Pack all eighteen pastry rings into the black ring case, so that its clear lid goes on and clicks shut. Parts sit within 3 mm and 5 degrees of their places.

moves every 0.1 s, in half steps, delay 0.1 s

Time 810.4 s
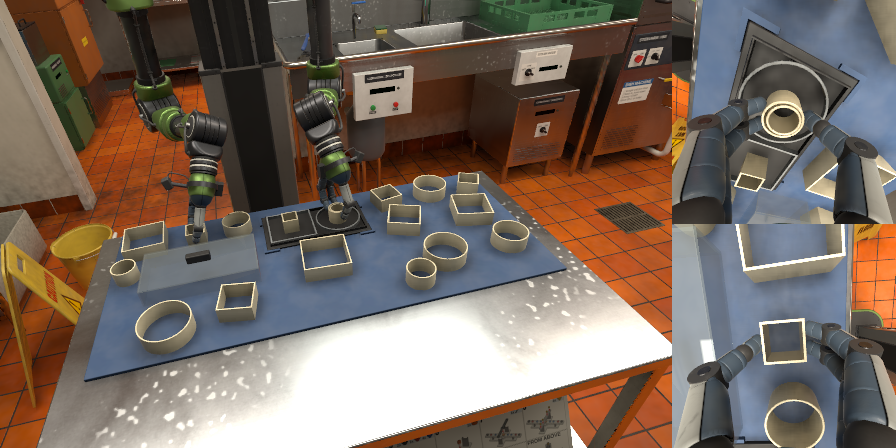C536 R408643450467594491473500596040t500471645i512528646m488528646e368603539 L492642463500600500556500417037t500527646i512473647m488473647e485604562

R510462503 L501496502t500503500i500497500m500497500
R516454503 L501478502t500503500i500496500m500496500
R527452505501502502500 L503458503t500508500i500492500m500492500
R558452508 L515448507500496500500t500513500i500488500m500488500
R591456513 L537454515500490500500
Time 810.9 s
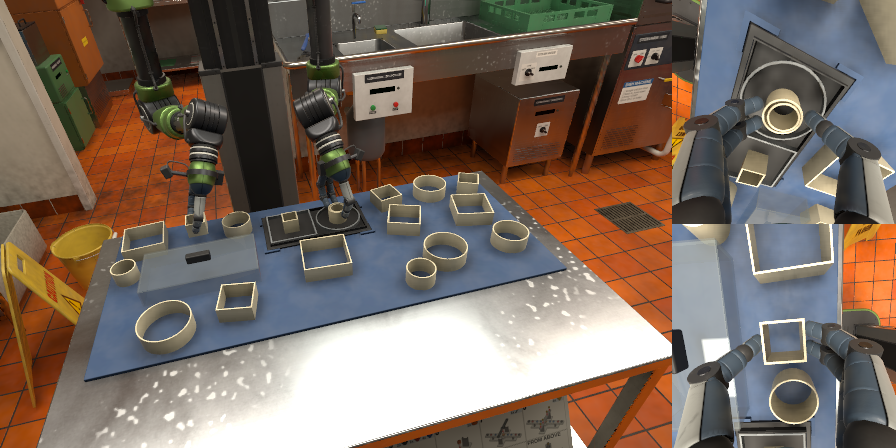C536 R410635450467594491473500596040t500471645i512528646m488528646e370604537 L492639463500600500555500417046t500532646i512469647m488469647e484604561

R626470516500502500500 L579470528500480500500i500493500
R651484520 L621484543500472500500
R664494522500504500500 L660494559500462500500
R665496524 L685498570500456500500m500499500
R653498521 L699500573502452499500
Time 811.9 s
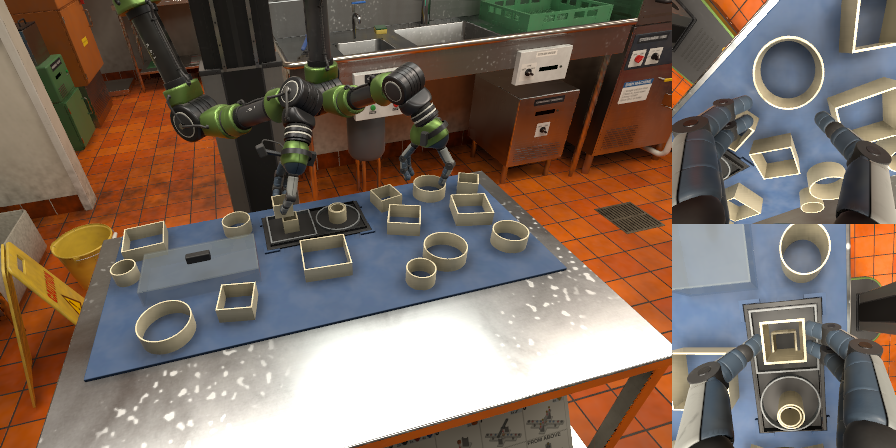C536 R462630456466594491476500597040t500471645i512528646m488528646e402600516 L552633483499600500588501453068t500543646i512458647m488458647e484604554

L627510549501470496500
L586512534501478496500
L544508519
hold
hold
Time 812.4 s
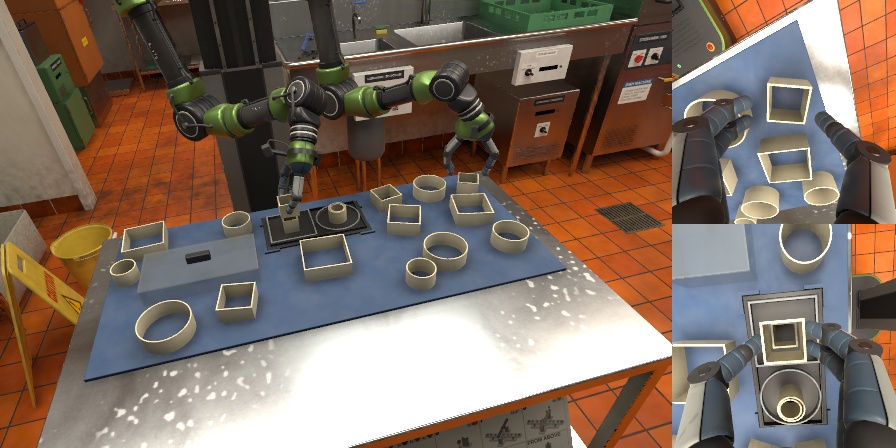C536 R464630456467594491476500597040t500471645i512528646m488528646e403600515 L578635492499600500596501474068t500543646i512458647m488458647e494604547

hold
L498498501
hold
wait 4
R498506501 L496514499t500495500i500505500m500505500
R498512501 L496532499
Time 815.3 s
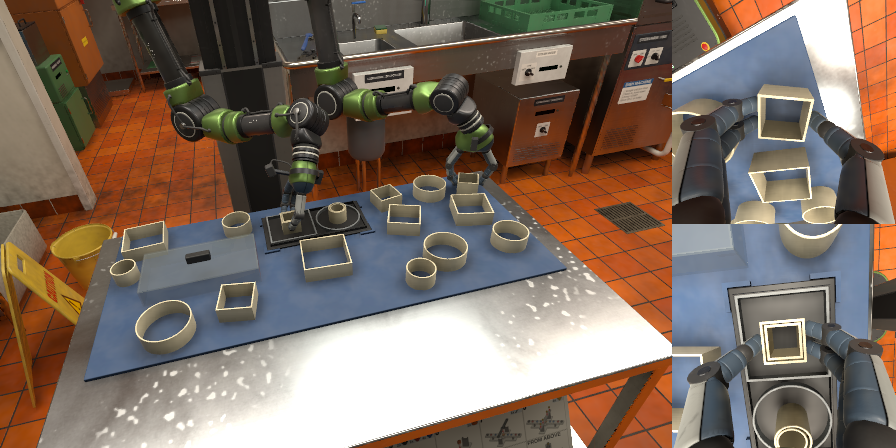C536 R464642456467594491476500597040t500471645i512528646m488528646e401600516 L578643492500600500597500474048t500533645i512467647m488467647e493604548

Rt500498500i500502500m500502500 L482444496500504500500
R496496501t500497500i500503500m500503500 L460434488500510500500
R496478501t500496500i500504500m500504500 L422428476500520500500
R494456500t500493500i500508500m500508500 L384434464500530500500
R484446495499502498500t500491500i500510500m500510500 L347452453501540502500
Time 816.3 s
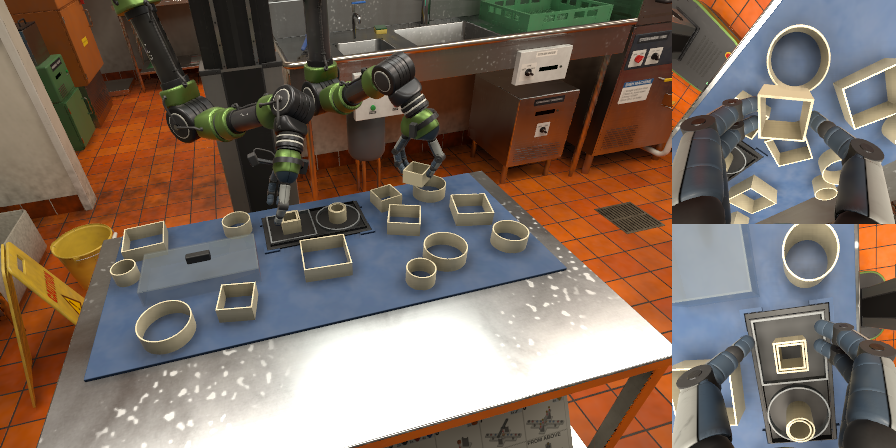C536 R455633452470595493481501598065t500458645i512541646m488541647e396602516 L538627479501600501581500441048t500533645i512467647m488467647e482604558

R329498426500528481500 L301500437499552503500
R324498425499530479500 L301500439499554504500
R324498425498530482500 L301500439501554504500
R324498425498530482500 L303502439501552504500
R324498425498530482500 L317506442499548503500
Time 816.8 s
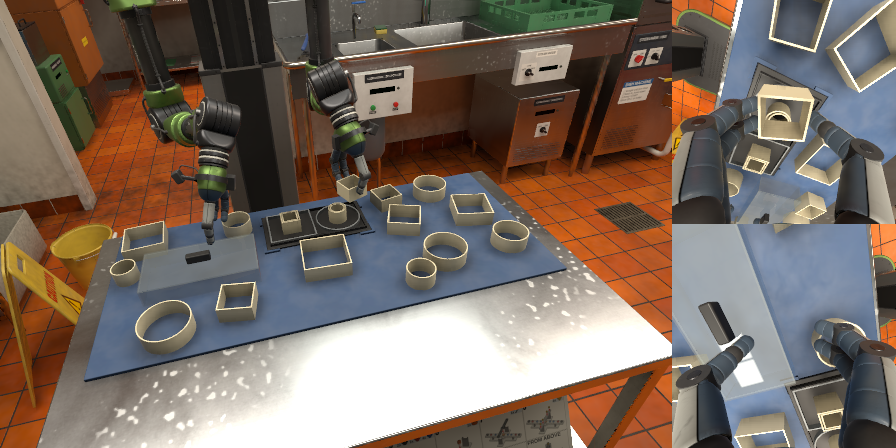C536 R420633437483599498501502600065t500458645i512541646m488541647e381604522 L497627466501600501553500415048t500533645i512467647m488467647e484604561

R327500426498530482500 L336510448499542504500
R337504431499528484500 L375514463499532504500
R357508439499524485500 L415514474499522503500
R391512455499518490500 L454510488499512503500
R428512470497512492500
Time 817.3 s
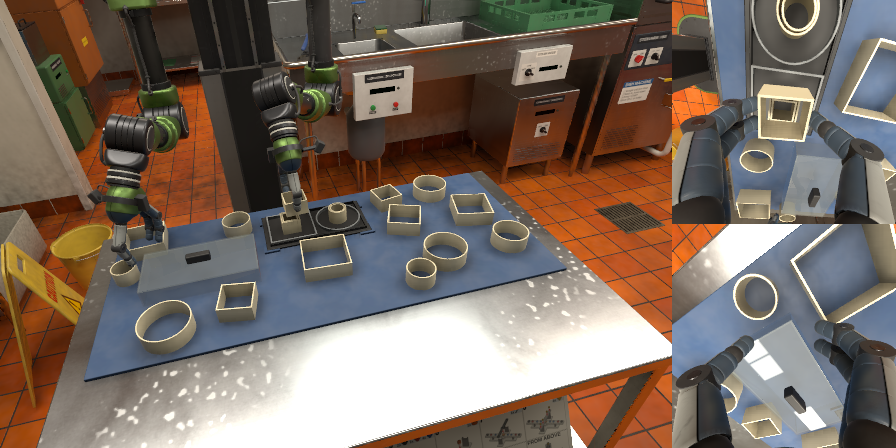C536 R386634422497600501522500598065t500458645i512541646m488541647e378604520 L466629456500600501527501404048t500533645i512467647m488467647e483604550

R463508483
hold
R496500499
hold
L500500500
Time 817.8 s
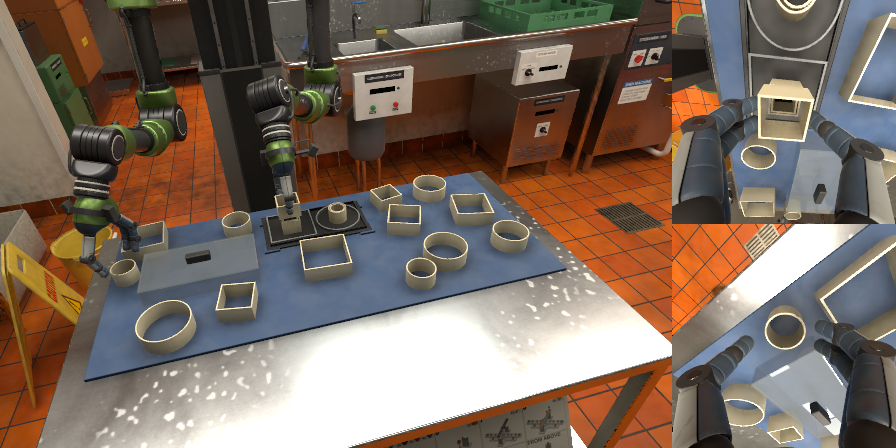C536 R376636418500600500527500596065t500458645i512541646m488541647e377604518 L463630456499600501525501403048t500533645i512467647m488467647e483604550

hold
hold
hold
R505498502 L503500503
hold
hold
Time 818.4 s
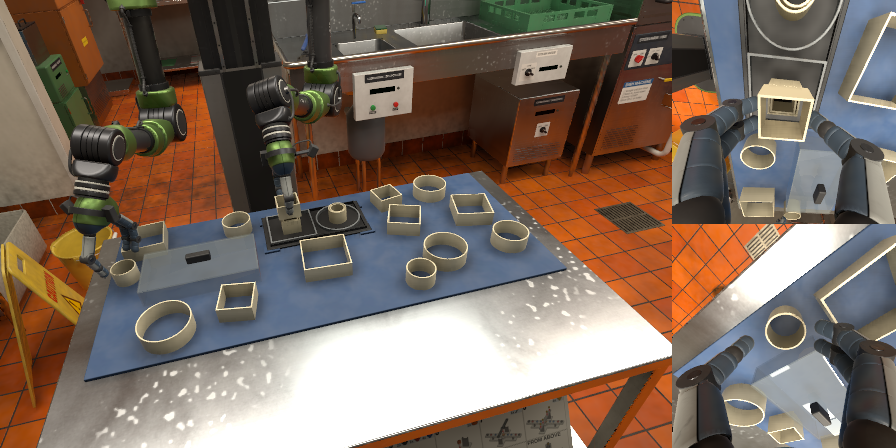C536 R376636418500600500527500596065t500458645i512541646m488541647e377604518 L463630456499600501525501403048t500533645i512467647m488467647e483604550

hold
hold
R501514502t500505500i500495500m500495500 L501504502500502500500
R501532504 L499510503
R501540504t500505500i500495500m500495500 L501518502
R501538504t500505500i500495500m500495500 L501522502
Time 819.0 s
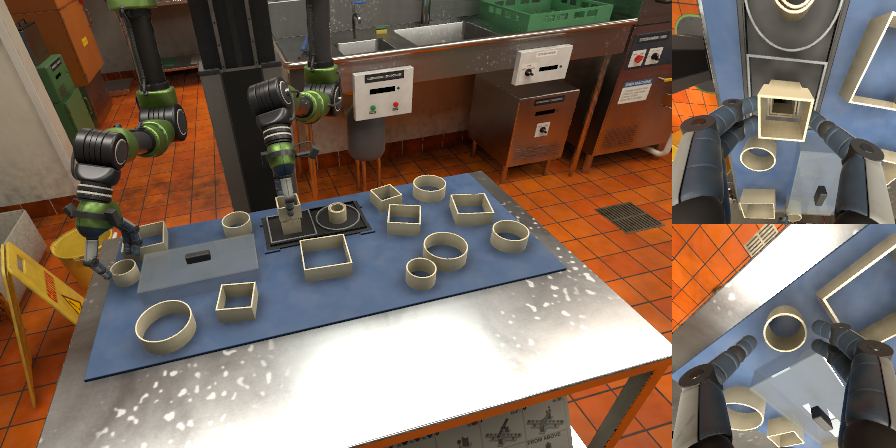C536 R377639418500600500527500596058t500462645i512537646m488537647e378604518 L463631456499600501524501403048t500533645i512467647m488467647e483604550

R501524502t500505500i500495500m500495500 L501530502
R501514502t500505500i500495500m500495500 L501536502
Rt500505500i500495500m500495500 L499540503
Rt500505500i500495500m500495500 L499538503
Rt500501500i500499500m500499500 L499530503
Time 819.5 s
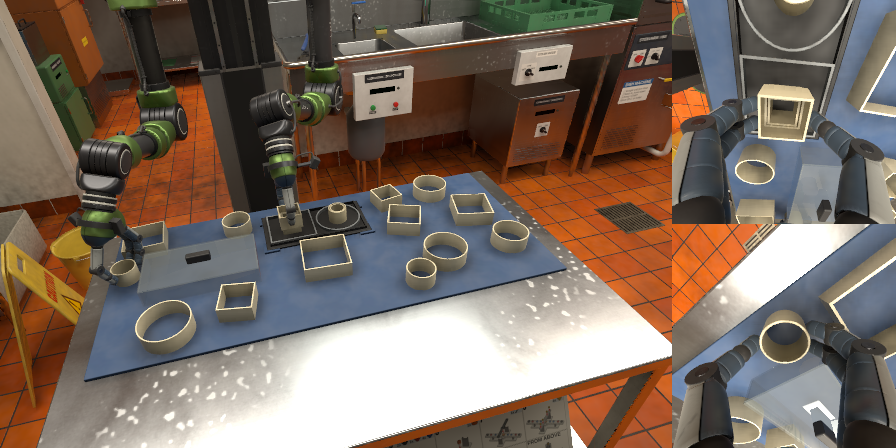C536 R377643418500600500527500596046t500468645i512531647m488531647e377604520 L463638456499600501524501403048t500533645i512467647m488467647e484604552

Rt500503499i500498499m500497499 L501520502
Rt500506499i500496499m500496499 L501510502
hold
hold
hold
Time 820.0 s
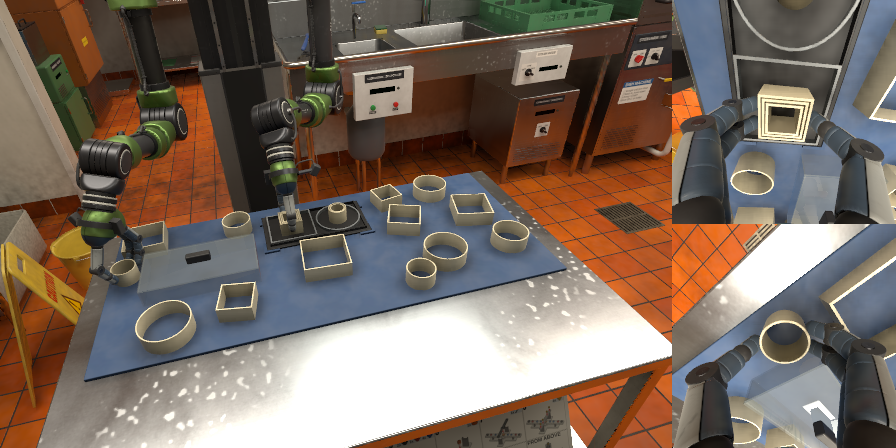C536 R377643418500600500527500596045t500468645i512531646m488531647e377604520 L463642456499600501524501403048t500533645i512468646m488467647e484604553

Rm500496499 L501484502
L501466502
L501444502
L501436502
L503444503
L506460504
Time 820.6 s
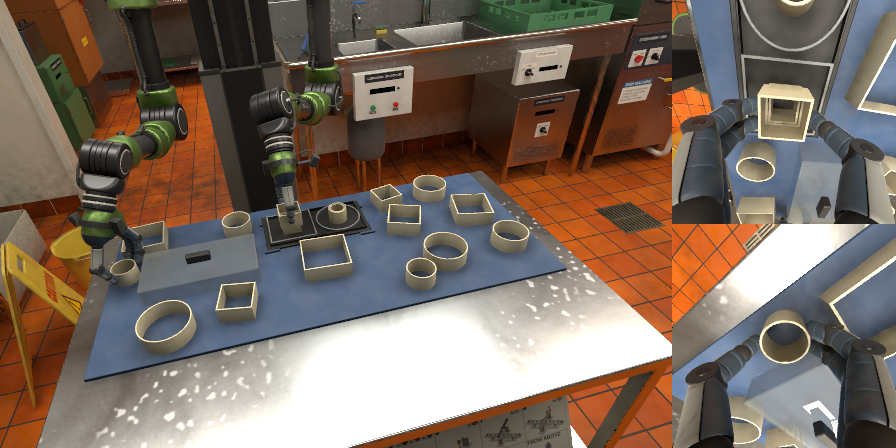C536 R377643418500600500527500596045t500468645i512531646m488531646e377604520 L463635456499600501524501403048t500533645i512468646m488467647e483604552

L508480504
hold
hold
hold
L497502503
L494506502
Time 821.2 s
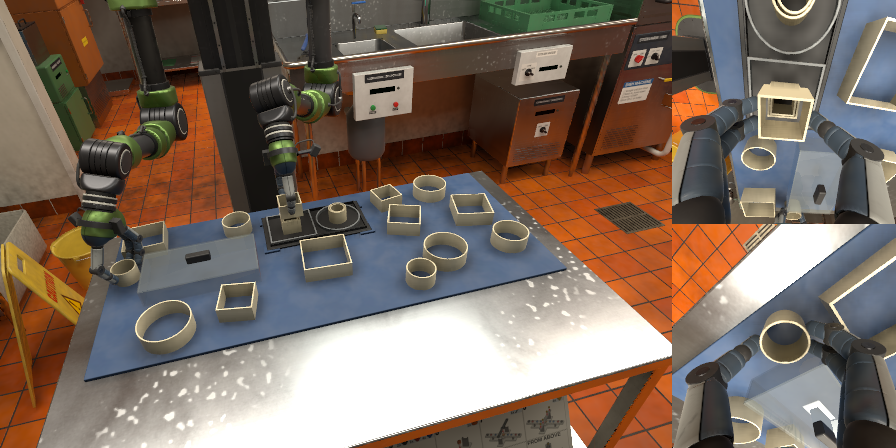C536 R377643418500600500527500596045t500469645i512531646m488531646e377604520 L464630456499600501524501403048t500533645i512468646m488467647e483604550

L494510502
L496512501501500502500
L499514503
L501518502
L501528502
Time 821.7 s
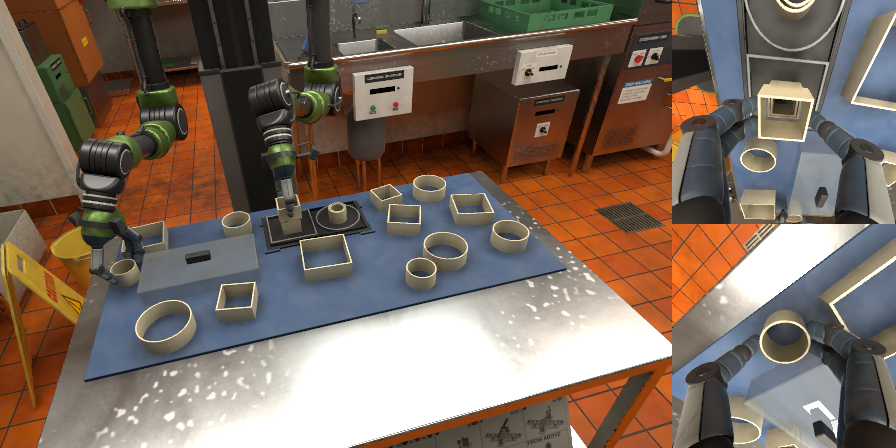C536 R377643418500600500527500596045t500469645i512531646m488531646e377604520 L463632456499600501524501403048t500533645i512468646m488467647e483604550

L501536502
L499540503
L499538503
L499530503
L501520502
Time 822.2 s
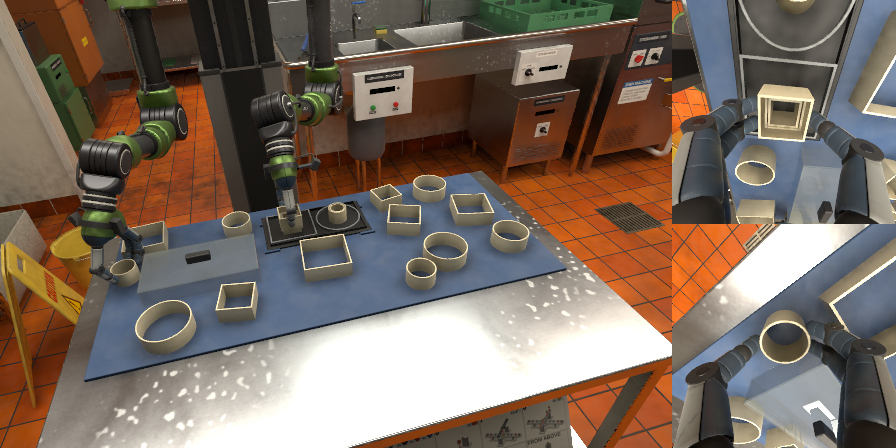C536 R377643418500600500527500596045t500469645i512531646m488531646e377604520 L463639456499600501524502403048t500533645i512468646m488467647e484604552

L501510502
hold
hold
hold
R501484502 Lt500497500i500503500m500503500
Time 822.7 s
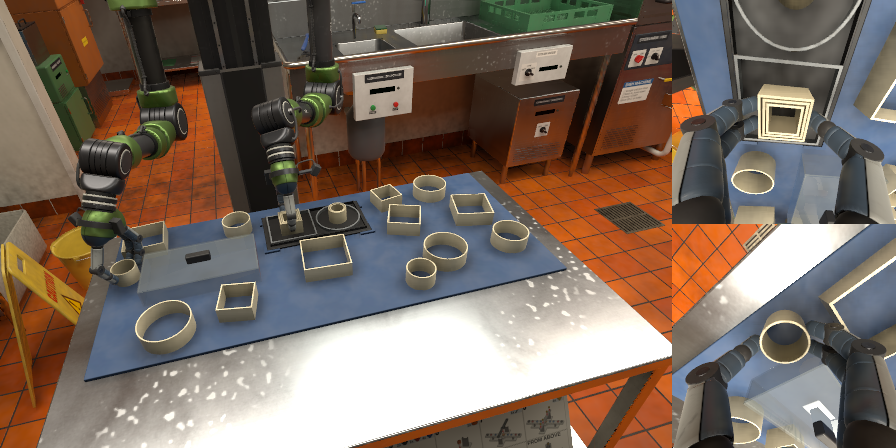C536 R377643418500600500527500596045t500469645i512531646m488531646e377604520 L463642456499600501524501403048t500533645i512468646m488467647e484604553

R501466502 Lt500501500i500501500m500501500
R501444502 Lt500502500i500498500m500498500
R503434503 L501496502t500503500i500497500m500497500
R516436509 L501478502t500503500i500496500m500496500
R537446517 L503454503500498500500t500508500i500492500m500492500
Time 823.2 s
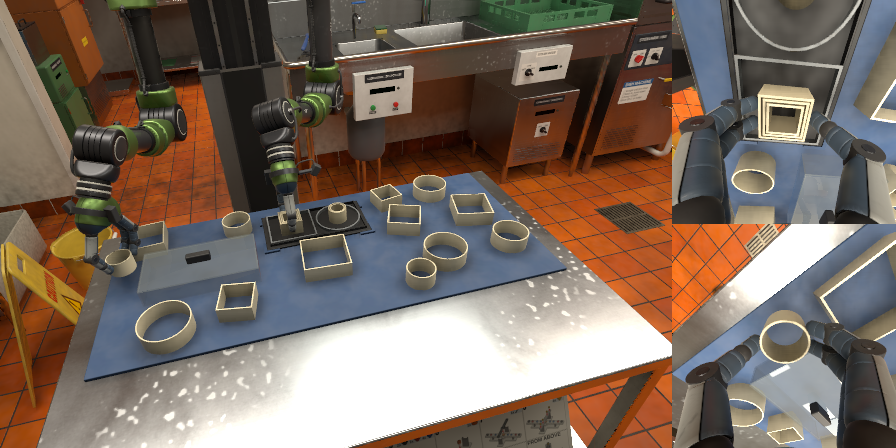C536 R377635418500600499527501596045t500469645i512531646m488531646e378604518 L463641456499600501524501403053t500535645i512465647m488465647e484604553

R576466531 L518434511500492500500t500510500i500490500m500490500
R613482546 L543430526500484500500
R650494562 L586446549499470498500
R675496573 L629470574499454498500
R690498579 L674488599502438499500
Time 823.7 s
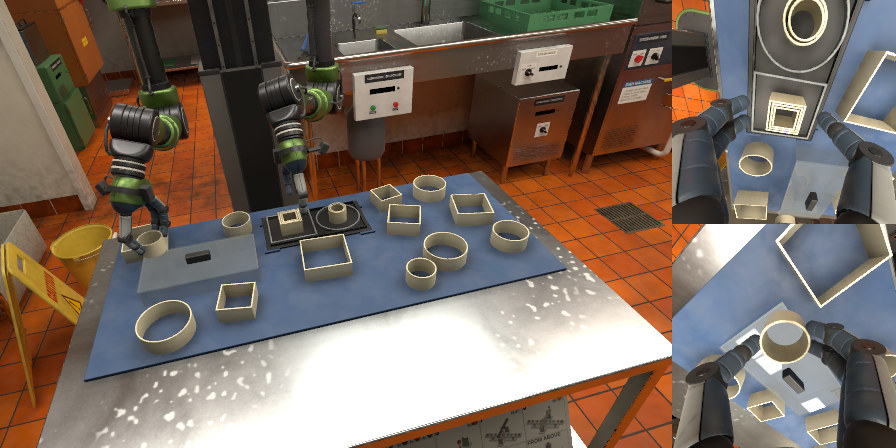C536 R397629426500600499527501596045t500469645i512531646m488531646e379604520 L472630460499600501535501406073t500545645i512456647m488455647e484604554

R697498580 L702496615502428499500
R697500580 L718498624501422497500
R696500579 L721500627501420497500
R694500579502500499500 L721500627501418496500
R694498579 L721500627501418496500
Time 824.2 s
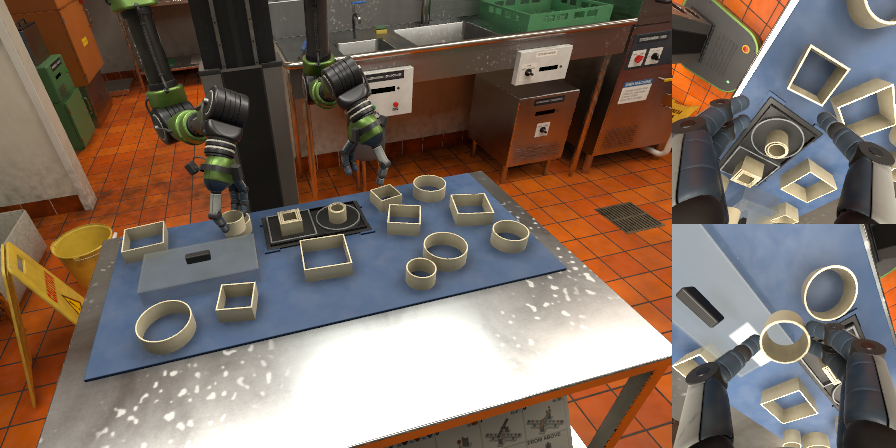C536 R438629442499600499527501596045t500469645i512531646m488531646e386603518 L514629483497600500577502436073t500546645i512455647m488455647e480603572

R695498581 L723500626502418495500
R694498579 L726500628503418497500
R680498574 L726500628503418497500
R660498566 L721500627502420495500
R619500552 L706498619502426495500
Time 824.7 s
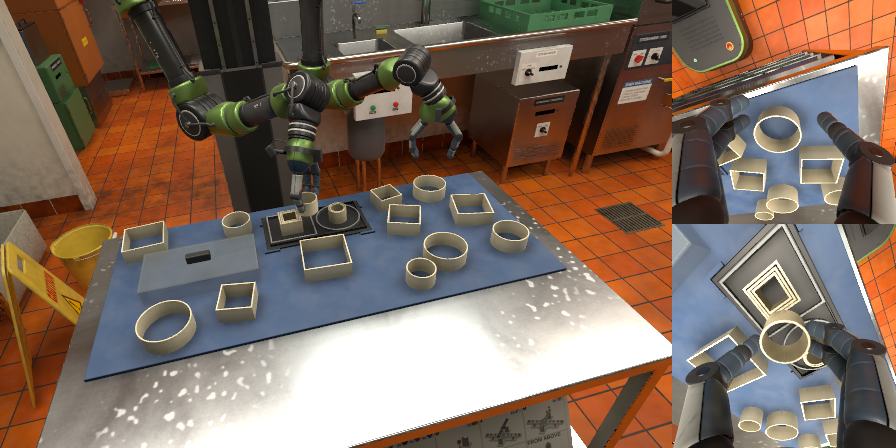C536 R481629458499600500527501596045t500469645i512531646m488531646e411596512 L566629511498600499600502495073t500546645i512455647m488455647e482604556

R580502536 L683498606502434495500
R541502520 L639498583503448497500
L594498557503464497500
L549498532
L522498514501492497500
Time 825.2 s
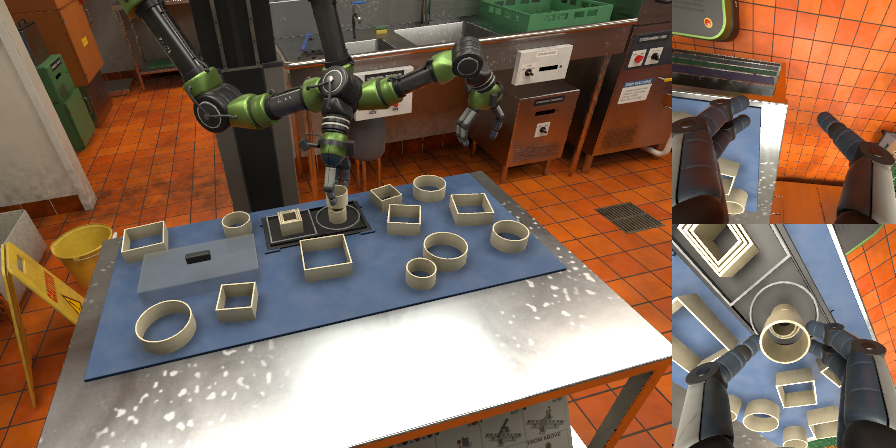C536 R492630463499600500527500596045t500469645i512531646m488531646e419593511 L594630527499600500595501530073t500546645i512455647m488455647e501603549

L506498504
hold
hold
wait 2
R496498501 L496498501
R494498500 L496498499
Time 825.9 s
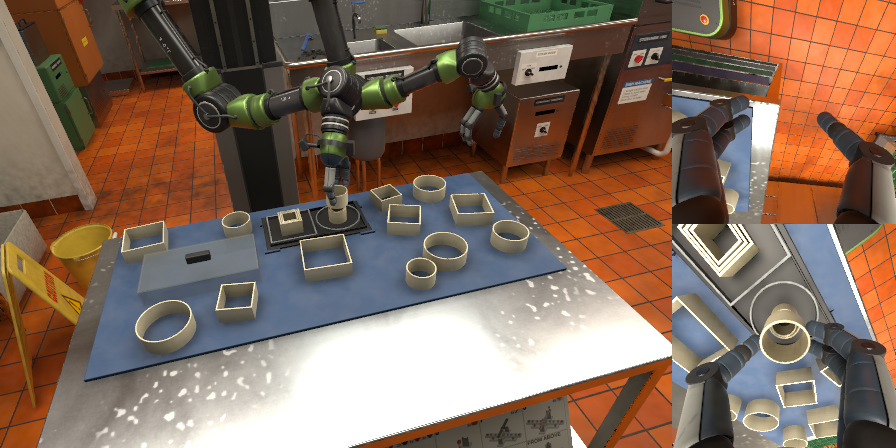C536 R492630463499600500527500596045t500469645i512531646m488531646e419593511 L595630527500600500595500531073t500546645i512455647m488455647e501603548

hold
hold
L496498501
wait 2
R499506503499500503500
R499512503
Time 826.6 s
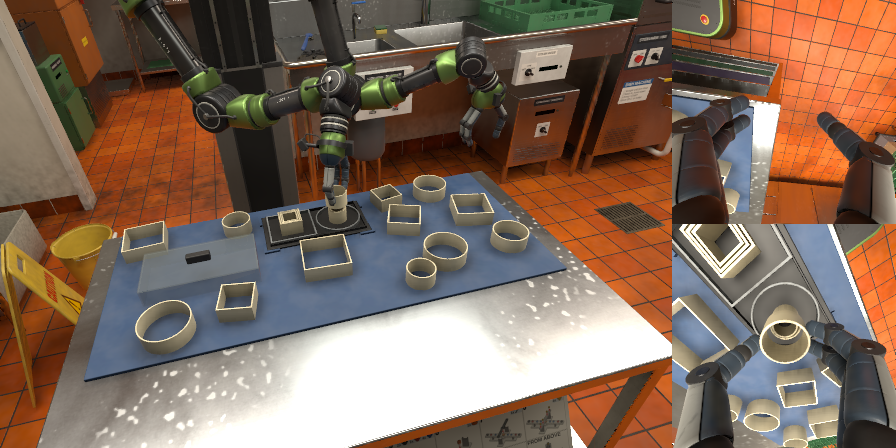C536 R492630463499600500527500596045t500469645i512531646m488531646e418593511 L595630527500600500595500531073t500546645i512455647m488455647e501603548

R499520503
R499522503
R499530503
R498536501
R496540501
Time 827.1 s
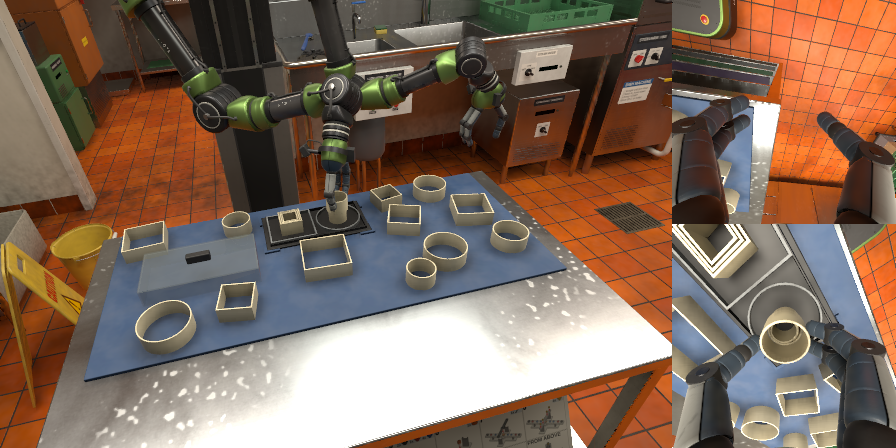C536 R492634463498600500527501596045t500469645i512531646m488531646e418593512 L595630527500600500595500531073t500546645i512455647m488455647e501603548

R496538501
R496530501
R498520501
hold
hold
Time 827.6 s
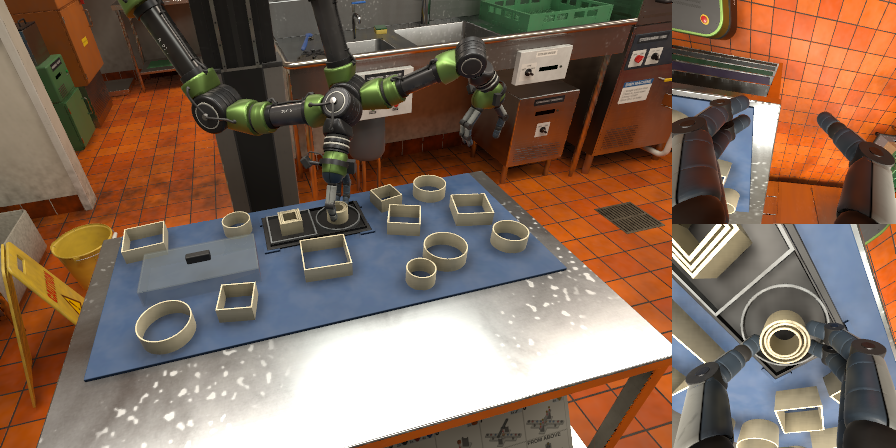C536 R492641463498600500527501596045t500469645i512531646m488531646e417594512 L595630527500600500595500531073t500546645i512455647m488455647e501603548

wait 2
Rt500503500i500498500m500498500
Rt500499500i500499500m500499500
Rt500499500i500502500m500502500
Rt500497500i500503500m500503500
Rt500497500i500504500m500504500
Rt500492500i500508500m500508500
Rt500487500i500512500m500513500
